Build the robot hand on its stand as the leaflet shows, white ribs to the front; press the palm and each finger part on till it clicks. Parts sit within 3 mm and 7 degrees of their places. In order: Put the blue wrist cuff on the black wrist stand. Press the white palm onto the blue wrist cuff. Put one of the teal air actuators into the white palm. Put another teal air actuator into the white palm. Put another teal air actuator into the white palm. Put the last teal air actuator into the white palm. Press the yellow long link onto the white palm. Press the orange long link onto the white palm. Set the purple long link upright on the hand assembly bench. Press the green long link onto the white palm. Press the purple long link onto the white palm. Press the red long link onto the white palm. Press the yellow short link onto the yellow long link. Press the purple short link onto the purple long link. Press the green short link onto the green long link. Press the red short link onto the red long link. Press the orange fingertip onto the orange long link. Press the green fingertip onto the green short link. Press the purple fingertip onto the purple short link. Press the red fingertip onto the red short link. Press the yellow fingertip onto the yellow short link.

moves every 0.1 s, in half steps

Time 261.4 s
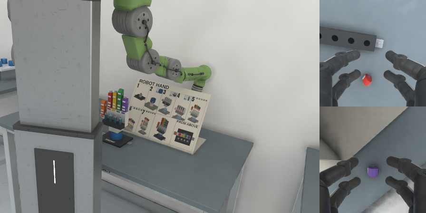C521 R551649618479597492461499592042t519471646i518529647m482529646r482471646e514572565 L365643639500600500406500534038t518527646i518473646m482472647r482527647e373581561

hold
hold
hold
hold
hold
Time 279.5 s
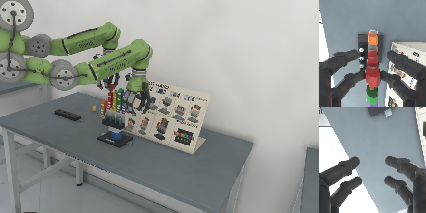C521 R485612532500600501575500566038t519473646i518527647m482527647r482473647e419571497 L446604580499600500546500589042t518529646i518471646m482482645r482518645e373560567

L498512499
L496514501
L496516501
L496518501
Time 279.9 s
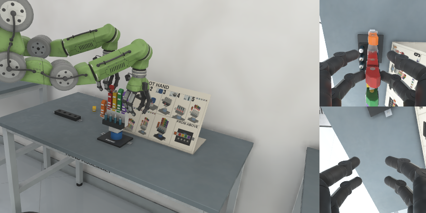C521 R485612531500600501575500566038t519473646i518527647m482527647r482473647e419571497 L446606580500600500546500589042t518529646i518471646m482482645r482518644e372561567

L496520501
L496524501
L496526501
R500500500
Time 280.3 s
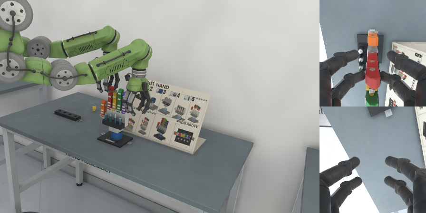C521 R485612531500600501575500566038t519473646i518527647m482527647r482473647e419571497 L446608580500600500547500588042t518529646i518471646m482482644r482517643e372563567

hold
L494506498
L494500498
L496500501
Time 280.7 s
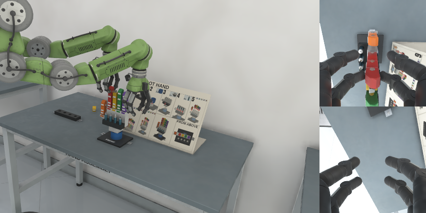C521 R485612531500600501575500566038t519473646i518527647m482527647r482473647e419571497 L446608580500600500546500589042t518529646i518471646m482482644r482518644e372562567

hold
hold
L496500499m500515495r500486495
L496500499m500505499r500495499
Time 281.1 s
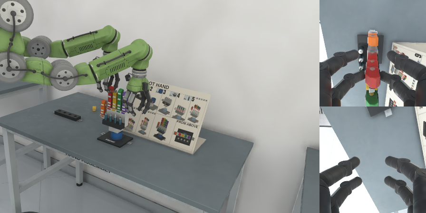C521 R485612531500600501575500566038t519473646i518527647m482527647r482473647e419571497 L446607580499600500546500589042t518529646i518471646m482482645r482518644e372562567

Lm500499500r500501500
Lt500502500i500498500m500499500
Lt500501500i500499500
L496496499t500499500i500501500
L496480499t500499500
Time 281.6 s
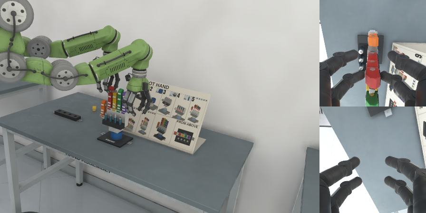C521 R485612531500600501575500566038t519473646i518527647m482527647r482473647e419571497 L446607580499600500546500589044t518530646i518470646m482480645r482520644e372562567

L496462501t500499500
L494448506
L491448516
L479476539m500495501r500505501e494480517
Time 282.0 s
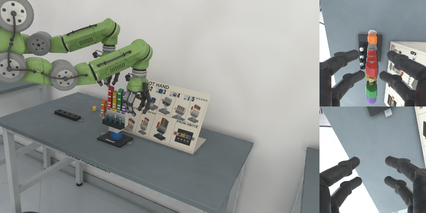C521 R485612531500600501575500566038t519473646i518527647m482527647r482473647e419571497 L445599581499600500546500589042t518529646i518471646m482480645r482519644e372556567

L466510565m500493501r500508502e484504524
L452546590m500492501r500508502
L446564602500498500500r500506501
L443574605500490500500m500497501r500503501
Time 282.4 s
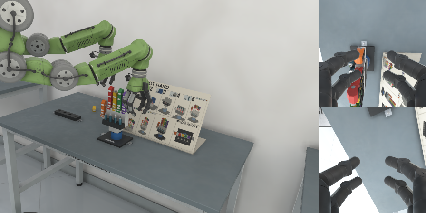C521 R485612531500600501575500566038t519473646i518527647m482527647r482473647e419571497 L437606597499600500546501589041t518529646i518471646m482473646r482527646e367561573

L445574606502480501500
L445576604502470501500
L445576604503464499500r500501500
L445576604503462499500
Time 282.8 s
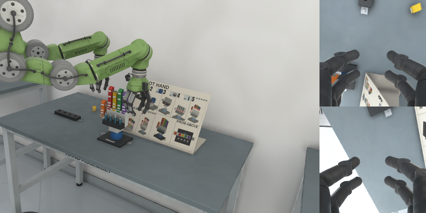C521 R485612531500600501575500566038t519473646i518527647m482527647r482473647e419571497 L426622619499600499529501596041t518529646i518471646m482471647r482529647e362570580

L445576606503462499500
L445576606503462499500
L445576604503464499500
L449572599504466499500
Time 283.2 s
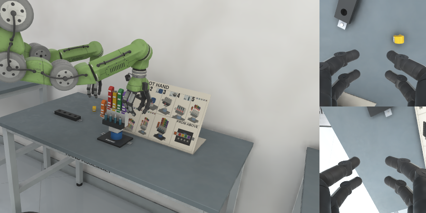C521 R485612532500600501575500566038t519473646i518527647m482527647r482473647e419571497 L415638641499600499503501600041t518529646i518471646m482471647r482529646e359575589

L454564590504468499500
L465548569504478499500
L477530545503488499500
L489514522
